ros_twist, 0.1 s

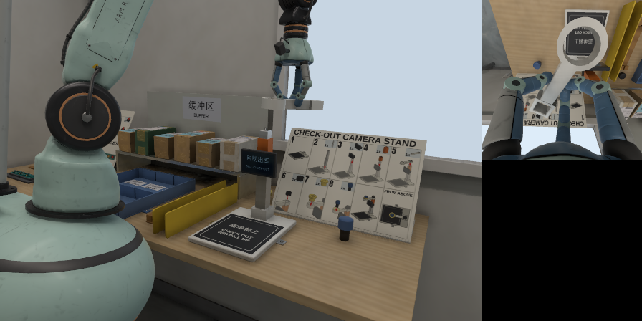R 398 -231 373, -6 -2 -100, 49 87 -5, 16, tips 0 -24 146, 7 10 141, -6 10 141. Base. Camera -420 -565 420, 84 49 -23, 51 -86 3

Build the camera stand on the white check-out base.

twist: {linear: {x: 0.004, y: 0.205, z: -0.029}, angular: {x: -0.03, y: -0.02, z: 1.23}}
gripper: {position: 0.002}
thumb: {thumb_x: 0.000, thumb_y: 0.000, thumb_z: 0.000}
index: {index_x: 0.000, index_y: 0.000, index_z: 0.000}
middle: {middle_x: 0.000, middle_y: 0.000, middle_z: 0.000}
cmd_vel: {linear: {x: 0.000, y: 0.000}, angular: {z: 0.00}}
